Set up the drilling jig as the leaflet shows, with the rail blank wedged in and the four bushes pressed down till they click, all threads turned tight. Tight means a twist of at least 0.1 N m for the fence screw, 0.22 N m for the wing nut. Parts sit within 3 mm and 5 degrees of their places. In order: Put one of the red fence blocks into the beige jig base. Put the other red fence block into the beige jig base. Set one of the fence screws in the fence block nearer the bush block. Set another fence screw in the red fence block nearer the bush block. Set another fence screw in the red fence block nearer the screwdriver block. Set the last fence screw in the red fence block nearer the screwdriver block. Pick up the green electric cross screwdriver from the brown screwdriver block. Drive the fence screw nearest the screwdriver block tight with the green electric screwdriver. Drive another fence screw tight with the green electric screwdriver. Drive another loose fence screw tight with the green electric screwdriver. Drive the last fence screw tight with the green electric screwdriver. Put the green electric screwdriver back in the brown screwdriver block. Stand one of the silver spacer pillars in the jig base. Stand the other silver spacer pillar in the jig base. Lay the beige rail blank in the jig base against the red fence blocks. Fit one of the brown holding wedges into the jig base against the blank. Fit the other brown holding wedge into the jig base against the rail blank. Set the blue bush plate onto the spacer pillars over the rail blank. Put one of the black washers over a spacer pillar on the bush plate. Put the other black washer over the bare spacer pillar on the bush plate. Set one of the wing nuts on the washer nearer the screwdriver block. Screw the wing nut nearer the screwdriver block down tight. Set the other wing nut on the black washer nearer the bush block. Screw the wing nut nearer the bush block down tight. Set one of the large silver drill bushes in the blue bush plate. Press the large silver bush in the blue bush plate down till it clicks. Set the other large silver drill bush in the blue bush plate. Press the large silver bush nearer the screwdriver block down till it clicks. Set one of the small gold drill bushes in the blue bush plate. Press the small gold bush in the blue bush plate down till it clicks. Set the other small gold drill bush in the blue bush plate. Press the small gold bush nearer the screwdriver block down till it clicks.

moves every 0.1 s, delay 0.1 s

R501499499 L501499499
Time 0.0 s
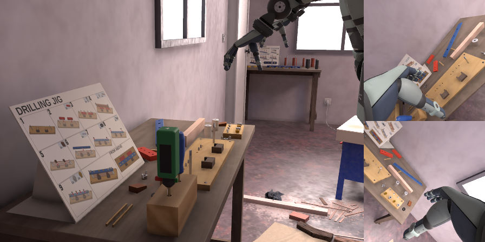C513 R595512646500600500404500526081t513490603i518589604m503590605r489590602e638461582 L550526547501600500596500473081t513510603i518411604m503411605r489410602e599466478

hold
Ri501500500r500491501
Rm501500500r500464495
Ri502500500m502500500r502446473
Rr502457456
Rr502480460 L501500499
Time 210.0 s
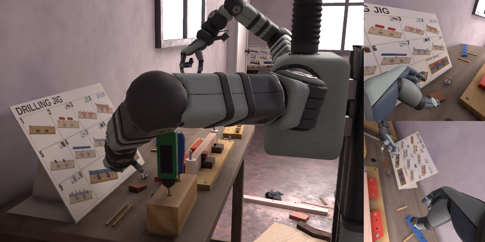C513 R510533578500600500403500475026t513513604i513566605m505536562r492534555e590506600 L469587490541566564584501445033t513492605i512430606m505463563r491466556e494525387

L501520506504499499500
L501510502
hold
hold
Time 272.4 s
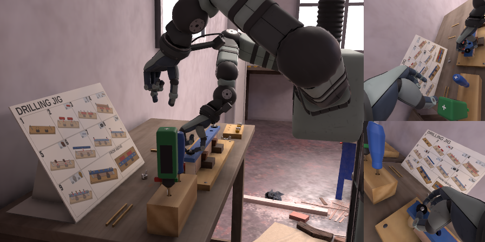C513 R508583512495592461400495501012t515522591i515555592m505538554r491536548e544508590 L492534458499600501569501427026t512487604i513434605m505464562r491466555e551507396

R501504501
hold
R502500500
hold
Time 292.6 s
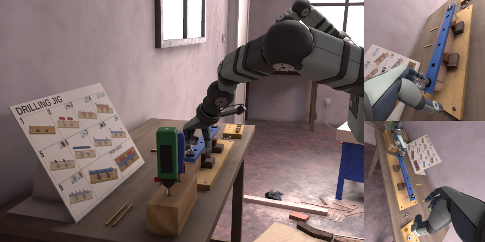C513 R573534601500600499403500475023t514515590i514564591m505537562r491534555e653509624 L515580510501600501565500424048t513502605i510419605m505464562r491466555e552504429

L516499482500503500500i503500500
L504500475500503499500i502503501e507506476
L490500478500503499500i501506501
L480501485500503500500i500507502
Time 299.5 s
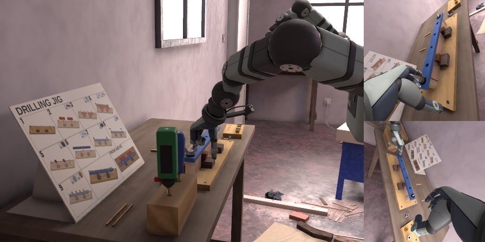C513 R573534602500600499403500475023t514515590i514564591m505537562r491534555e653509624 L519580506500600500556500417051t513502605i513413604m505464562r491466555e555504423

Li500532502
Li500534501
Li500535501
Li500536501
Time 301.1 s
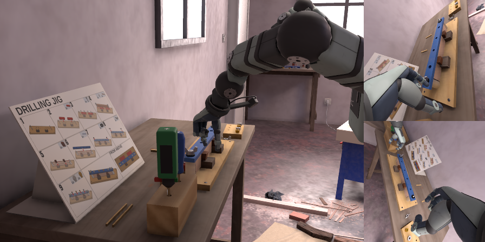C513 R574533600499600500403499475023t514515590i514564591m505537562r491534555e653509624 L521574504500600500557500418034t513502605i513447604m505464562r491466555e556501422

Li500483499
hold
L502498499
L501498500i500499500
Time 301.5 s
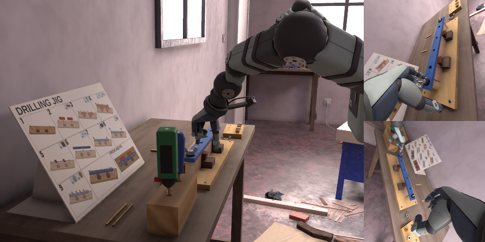C513 R573534601500600499403500475023t514515590i514564591m505537562r491534555e653509624 L520574506500600500557500418047t513502605i512421606m505464562r491466555e556501423

hold
hold
hold
hold
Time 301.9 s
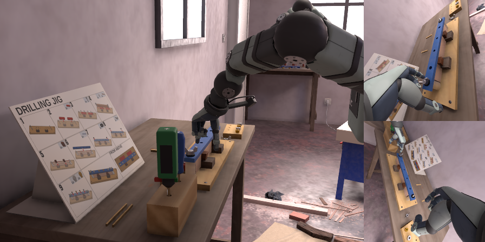C513 R574534601500600499403500475023t514515590i514564591m505537562r491534555e653509624 L520574506500600500557500418048t513502605i512420606m505464562r491466555e556501423

Rt500500501i500501502
Rt500496507i499506508
Rt500488513i498515513 L501500499
Rt500479512i499519510
Rt501479506i501514504
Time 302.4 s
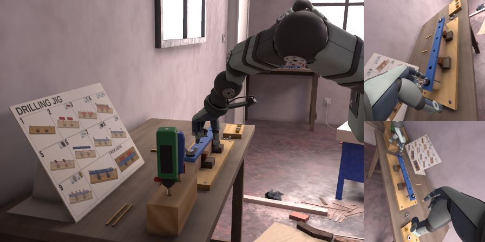C513 R574534601500600499403500475037t514507600i512576603m505537562r491534555e653509624 L520574506500600500557500418048t513502605i512420606m505464562r491466555e556501423

Rt499486501i501509500
hold
hold
hold
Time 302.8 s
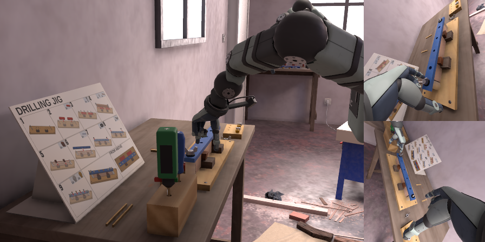C513 R574534601500600499403500475061t513490603i513589604m505537562r491534555e653509624 L520574506500600500557500418048t513502605i512420606m505464562r491466555e556501423

hold
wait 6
R496510502500497500500t500504501i500494501 L502489491501499500500
R490521505500494500500t500507502i500490502 L504479481501498500500
R486530507500491500500t500510501i500488501 L507471470500497500500
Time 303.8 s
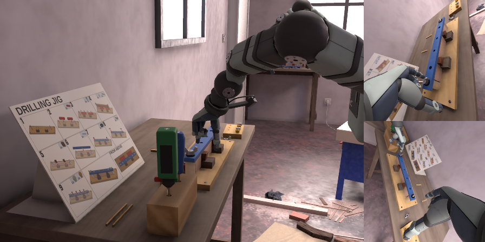C513 R573536602500600499404499474059t513490603i513587604m505537562r491534555e653510624 L520572505500600501557500418048t513502605i512420606m505464562r491466555e557500422

R483536508500489500500t500510500i500489500 L508468463500497500500
R482540509501488500500t500508499i500489500 L508467458500497500500e526499465
R481542509501487501500t500507499i500490500 L508467456500497500500
R480542510500487501500t500509500i500495500 L509467455500496500500
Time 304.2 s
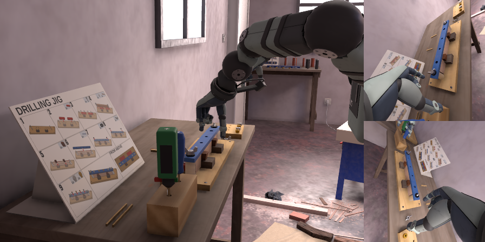C513 R565551606500600500409500459039t513503605i513572605m505537562r491534555e650514625 L523559490500600501561501421048t513502605i512420606m505464562r491466555e566497408

R480543511500487500500t500505500i500495500 L509468454500496500500
R481543510500487500500t500504500 L509469454500497499500
R481543509500487501500t500503500i500498500 L509470454500497499500
R481542510500488501500t500504500 L509471455499497500500
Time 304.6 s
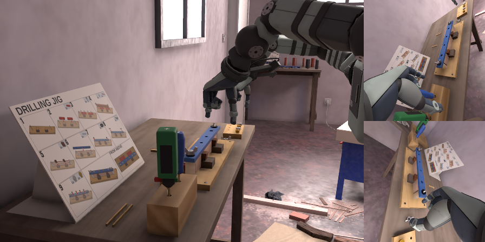C513 R556570611501600500419500442029t513510604i513565605m505537562r491534555e641515625 L526545470500600501565501424048t513502605i512420606m505464562r491466555e579500394

R482541510501488501500t500504500i500495500 L509474458499497500500
R485538508501489501500t500501500i500499500 L507482465500497500500
R488532506500491500500t500501500i500501500 L505490473
R492524504500493500500 L503495485499499500500
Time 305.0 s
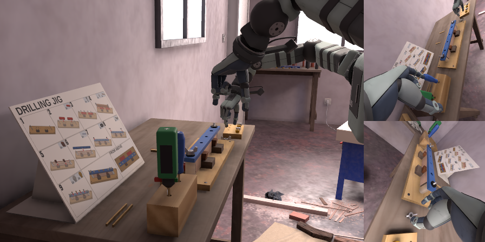C513 R548588615500600500431500428024t513513604i513562605m505537562r491534555e627517623 L529535452499600502568502427048t513502605i512420606m505464562r491466555e587505387

R496516502500496501500 L502498495
R500508501
R501502500500500500500
hold
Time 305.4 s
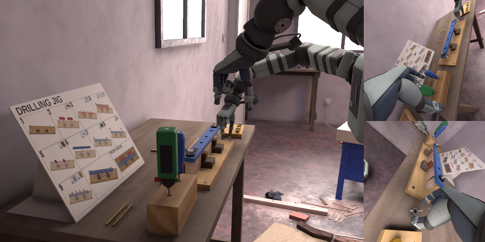C513 R546596616500600500436500423025t513514604i513565605m505537562r491534555e621520621 L529534448499600501569501428048t513502605i512420606m505464562r491466555e589506386

hold
hold
hold
R501499500
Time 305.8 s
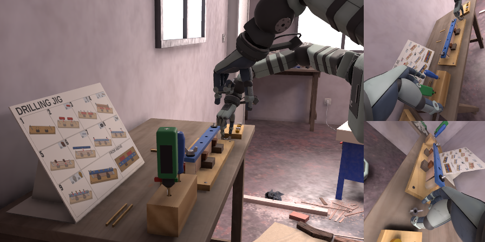C513 R546596616500600500436500423025t513514604i513565605m505537562r491534555e621520621 L529534448499600501569501428048t513502605i512420606m505464562r491466555e589506386

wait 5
R502499501 L501500499
hold
hold
L501499499
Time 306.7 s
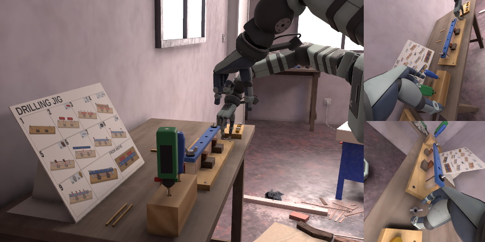C513 R546596617500600500436500423025t513514604i513565605m505537562r491534555e621520621 L529534448499600501569501428048t513502605i512420606m505464562r491466555e589506386

hold
R500501499t500502500i500498500
R499506499t500505500i500495500
R499511499500501501500i500495500
R500512500t499504500i500495500
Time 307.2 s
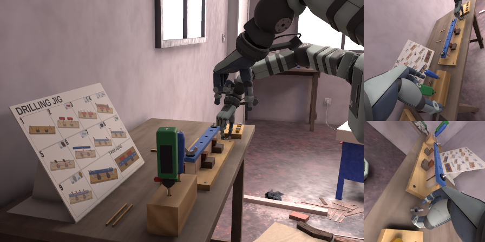C513 R545598616500600500436500423020t513516604i513562605m505537562r491534555e620520621 L529534448499600501569501428048t513502605i512420606m505464562r491466555e589506386

R501510500t500504500i500495500
R501505500t500504500i500495500
Rt500504500i500495500
Rt500504500i500494500
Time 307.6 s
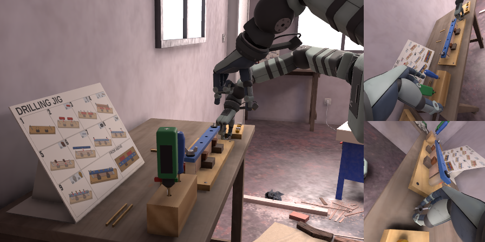C513 R545601616499600500435499424013t513521605i513556606m505537562r491534555e620522621 L529534448499600501569501428048t513502605i512420606m505464562r491466555e589506386

Rt499504500i500494500
Rt500504500i501494500
R501500500t500502500i501497500
Rt501505499i501495498
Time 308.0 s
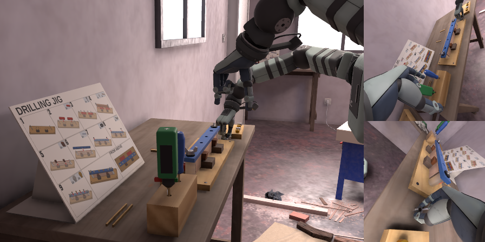C513 R545601616499600500435499424008t513524605i513551606m505537562r491534555e620523621 L529534448499600501569501428048t513502605i512420606m505464562r491466555e589506386

Rt501510497i501490496m500500498r500501498
Rt501514496i501487495m500500497r500500497
Rt501513496
R501497499t501513496i502487496m500500497r500500498
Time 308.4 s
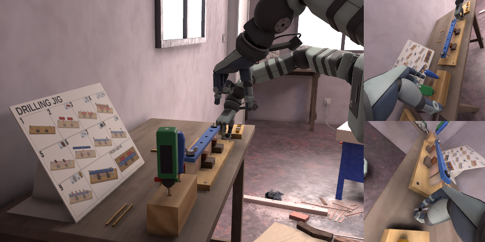C513 R545602617499600500435499424006t513525604i513550605m505537560r491534553e620523621 L529534448499600501569501428048t513502605i512420606m505464562r491466555e589506386

R501485498500502500500r500500498
R499471497500505500500m500500497r500500498e508492503
R495460490500508500500
R491455482500510500500m500500498r500501498
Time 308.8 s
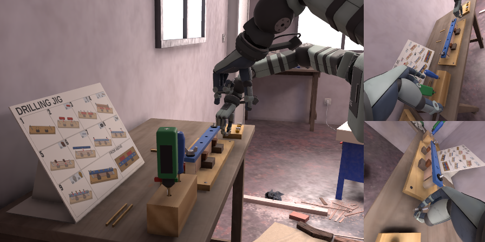C513 R544593616499600500431499427006t513525604i513550606m505537557r491534550e622520622 L529534448499600501569501428048t513502605i512420606m505464562r491466555e589506386

R484456473501511500500m500500498r500501498
R480462466501511500500
R479474465500510500500i502487495m500500498r500501498
R482485468499509500500
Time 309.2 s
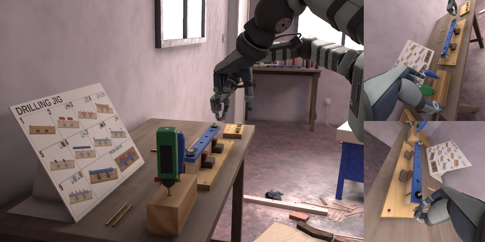C513 R537576603499600501421500439006t513525604i513550606m505537555r491535548e623514621 L529534448499600501569501428048t513502605i512420606m505464562r491466555e589506386

R488497477500506500500
R494506487500503500500
R498506495
hold
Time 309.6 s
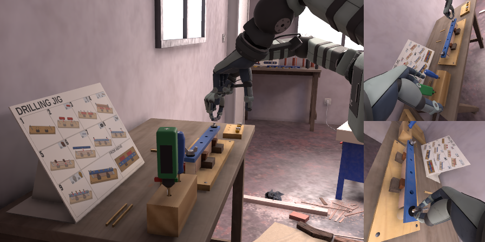C513 R532576595500600501416500446006t513525604i513550605m505537554r491536547e618512619 L529534448499600501569501428048t513502605i512420606m505464562r491466555e589506386

hold
hold
R501499500500501500500
hold
hold
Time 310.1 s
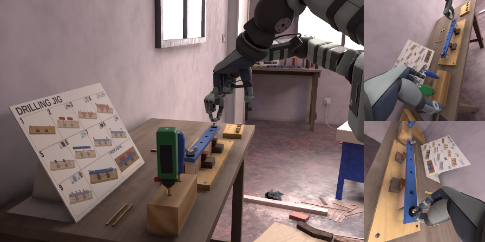C513 R532576595500600501416500446006t513525604i513550605m505537554r491536547e618512619 L529534448499600501569501428048t513502605i512420606m505464562r491466555e589506386

hold
R501500499499500501500
R500500499499500502500
R500500500499500502500
hold
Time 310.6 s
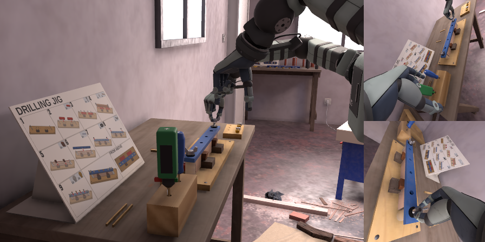C513 R531576595499600500416499446006t513525604i513550605m505537554r491536547e618513619 L529534448499600501569501428048t513502605i512420606m505464562r491466555e589506386

R501501500
R501503500
R501505500
R501505500
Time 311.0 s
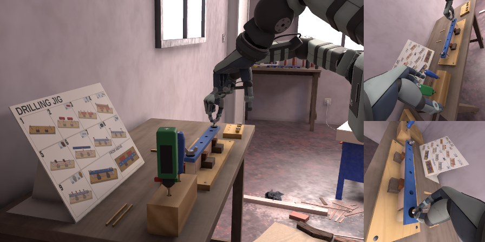C513 R531577595498600499416498446006t513525604i513550605m505537554r491536547e618513619 L529534448499600501569501428048t513502605i512420606m505464562r491466555e589506386

R502505500
R502504500
R501502500
hold
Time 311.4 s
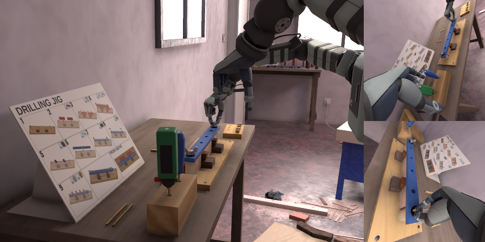C513 R531579595498600499416498446006t513525604i513550605m505537554r491536547e618514619 L529534448499600501569501428048t513502605i512420606m505464562r491466555e589506386

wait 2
Rt501507498i501494498
Rt500501500i500500501
Rt500499500i500501500
hold
Rt500499500i500500499
Rt500499500i500501500
Rt500495500i499505500m500500501
Rt500491500i499511500m500499504r500499504
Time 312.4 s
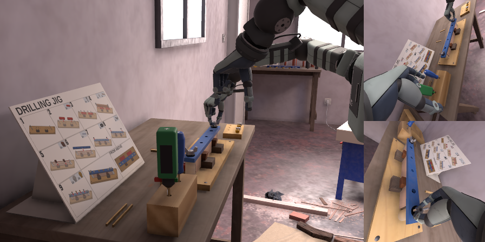C513 R531580595498600499416498446009t512523605i513552606m505537554r491536547e618514619 L529534448499600501569501428048t513502605i512420606m505464562r491466555e589506386

Rt501490500i500511500
Rt500489500i500512500m500500502r500499505
Rt500489500i500511500m500500505r500499505
Rt500489500i500511500
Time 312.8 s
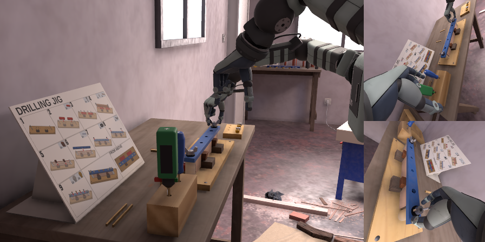C513 R531580595498600499416498446025t513513605i513564606m505536557r491534551e618514619 L529534448499600501569501428048t513502605i512420606m505464562r491466555e589506386

Rt500489500i500511500m500500504
Rt500491500i500511499r500500501
Rt500491500i500510500
Rt500491499i500508499
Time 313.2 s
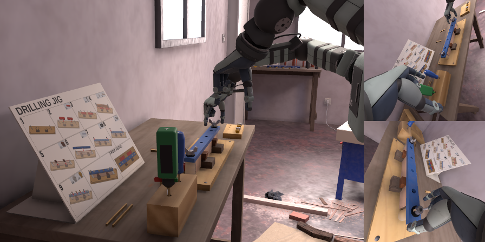C513 R531580595498600499416498446045t512499605i512578606m505536562r491534555e618514619 L529534448499600501569501428048t513502605i512420606m505464562r491466555e589506386

Rt500493498i500506499
Ri500505499
hold
hold
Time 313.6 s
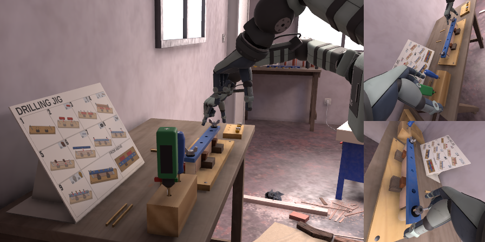C513 R531580595498600499416498446059t512491603i512588604m505537562r491534555e618514619 L529534448499600501569501428048t513502605i512420606m505464562r491466555e589506386

hold
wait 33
R513497506501499499500t500508502i500498501
R523494512501500498500i500495501
R517495516
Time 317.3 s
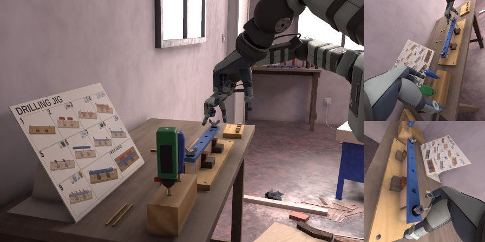C513 R533579596498600500416499446058t512491603i512587604m505537562r491534555e620514620 L529534448499600501569501428048t513502605i512420606m505464562r491466555e589506386

R505498518500501500500i500495500
R505500518500502500500t500509501i500492502
R512500516t501518501i500482503m500500498r500500498e512506505
R520500507500503500500t501524500i500475502m500500497
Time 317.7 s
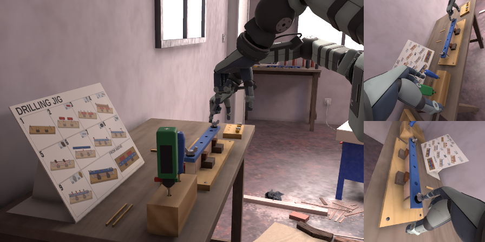C513 R538578603499600500415499447048t512499605i514583605m505537562r491534555e625514621 L529534448499600501569501428048t513502605i512420606m505464562r491466555e589506386

R524501496t501517499r500500497
R517500483500502500500t500486499i500509498m500500502r500500502
R504499476500502500500
R490499477500502499500
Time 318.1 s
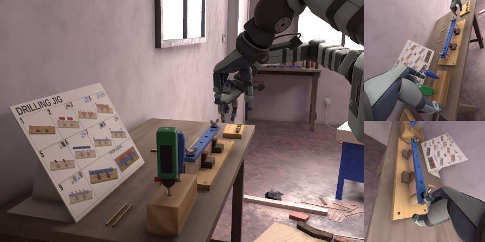C513 R545578601499600500413499450021t513517605i513564607m505536560r491534553e632516624 L529534449499600501569501428048t513502605i512420606m505464562r491466555e589506386

R481500484500502499500t500492499
R479500499500502500500
R483500511500502501500
R493500519500502501500
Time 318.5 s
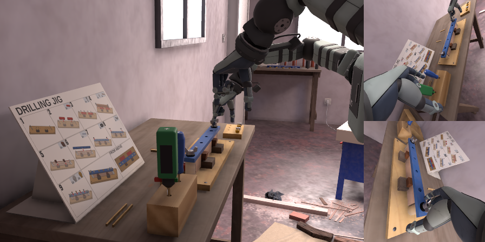C513 R538579595500600500412500453047t513499605i513581606m505537562r491534556e625514622 L529534448499600501569501428048t513502605i512420606m505464562r491466555e588506386

R503500523500502500500
R513500519500502500500
R521500511500503500500i498498500
R524500499
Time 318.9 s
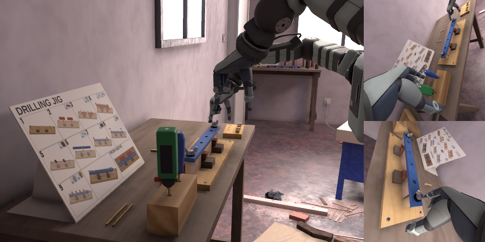C513 R537579602500600500411500455049t513498605i514583605m505537562r491534556e626515622 L529534448499600501569501428048t513502605i512420606m505464562r491466555e589506386

R522500487500502500500i499494501
R511500478500502500500 L502499500
R498500474500502500500i502494501
R486500480
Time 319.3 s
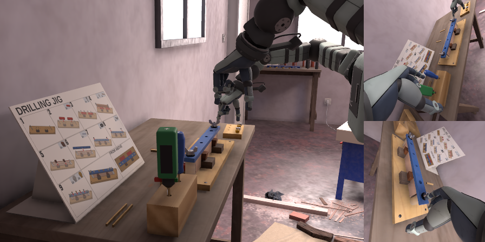C513 R545579601499600500409499458048t513498605i510582605m505537562r491534556e633516624 L529534448499600501569501428048t513502605i512420606m505464562r491466555e588506386

R480500490500501499500i502501500e477498493
R481500504500502500500i502504500e481501494
R486500515500502500500i501507500
R497500522500502500500i500507499
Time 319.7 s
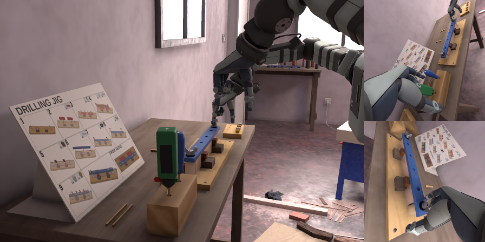C513 R538579596500600500408500461045t513498605i514574606m505537562r491534556e625515622 L529534448499600501569501428048t513502605i512420606m505464562r491466555e588506386

R509500522500502500500i499506499
R520500515500503501500i498503499
R525500503i498499500
R522500490500502500500i498496501
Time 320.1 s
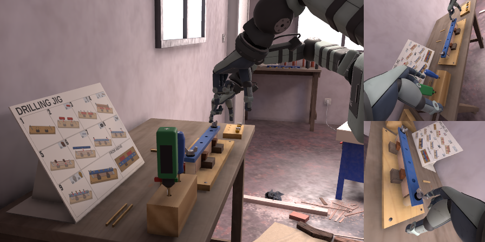C513 R539579602500600500407500463050t513498605i515585605m505537562r491534556e629516623 L529534448499600501569501428048t513502605i512420606m505464562r491466555e589506386

R515500480500502499500i499494501
R503500475500502499500i502493502
R490500476i504495501
R482501485500500500500i504498501
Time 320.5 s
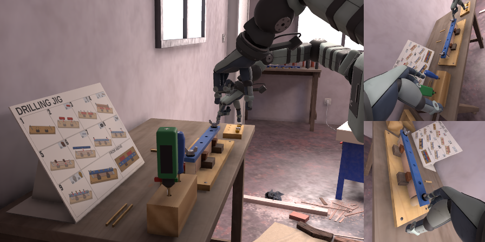C513 R545579598499600500405499468048t513498605i509580605m505537562r491534556e633516624 L529534449499600500569501428048t513502605i512420606m505464562r491466555e588506386

R479500498500501500500
R484500512500502500500i502505500 L500500500
R493500520500502500500i500507499
R506500522500502500500i499507499
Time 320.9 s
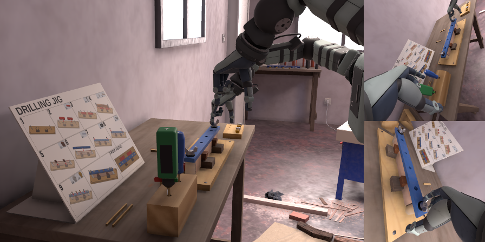C513 R537579596500600500405500469045t513498605i515575606m505537562r491534556e625514622 L529534448499600501569501428048t513502605i512420606m505464562r491466555e588506386

R517500518500503500500i499505499
R524500507
R524500495500502500500i498498500e518509506
R517500484500502500500i498494501e509505503
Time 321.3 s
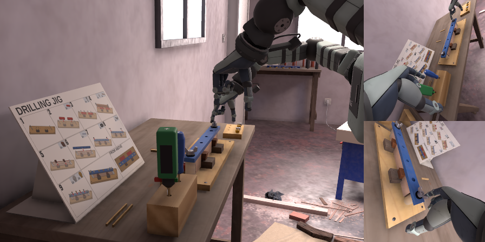C513 R542579602500600500404500472051t513498605i515587604m505537562r491534556e631515623 L529534448499600501569501428048t513502605i512420606m505464562r491466555e589506386

R508500476500502500500i500492502e497499499
R495500474500501500500i503492502
R484500480500501499500i504496501
R481500494500501499500
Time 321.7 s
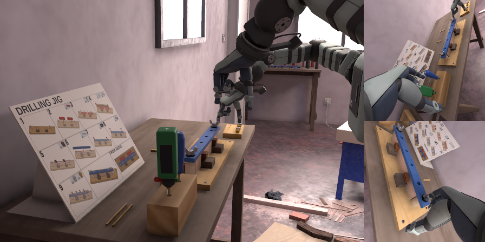C513 R545579597499600500403499477048t513498605i509580605m505537562r491534556e631516624 L529534449499600500569501428048t513502605i512420606m505464562r491466555e588506386

R483501506500501500500i503504500
R491501508i501507500
R498500505i500507499
Ri499506499
